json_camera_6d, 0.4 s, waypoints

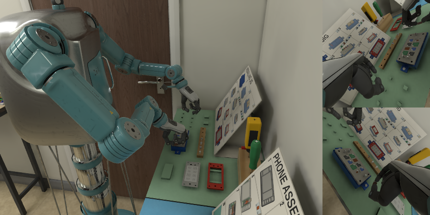R 64 157 967, 7 89 45, 100 -8 1, 4, tips 18 33 107, 18 59 108, 7 44 66. L 148 29 1160, 6 89 45, -79 -23 57, 8, tips 18 -31 106, 18 -64 108, 6 -43 74. Base. Camera 624, -6 -89 -45
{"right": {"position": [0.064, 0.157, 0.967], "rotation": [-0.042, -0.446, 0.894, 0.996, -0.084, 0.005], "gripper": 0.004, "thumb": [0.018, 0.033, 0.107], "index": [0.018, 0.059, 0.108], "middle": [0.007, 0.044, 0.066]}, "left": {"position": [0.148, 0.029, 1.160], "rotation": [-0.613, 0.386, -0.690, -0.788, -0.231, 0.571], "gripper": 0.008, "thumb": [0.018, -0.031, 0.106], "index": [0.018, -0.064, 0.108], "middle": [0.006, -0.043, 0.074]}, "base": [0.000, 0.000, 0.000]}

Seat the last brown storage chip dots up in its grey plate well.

{"right": {"position": [0.071, 0.143, 1.027], "rotation": [0.248, -0.444, 0.861, 0.966, 0.045, -0.255], "gripper": 0.000, "thumb": [0.018, 0.036, 0.105], "index": [0.019, 0.055, 0.106], "middle": [0.007, 0.044, 0.065]}, "left": {"position": [0.148, 0.029, 1.159], "rotation": [-0.608, 0.386, -0.693, -0.791, -0.227, 0.568], "gripper": 0.008, "thumb": [0.018, -0.030, 0.106], "index": [0.017, -0.064, 0.108], "middle": [0.006, -0.043, 0.074]}, "base": [0.000, 0.000, 0.000]}
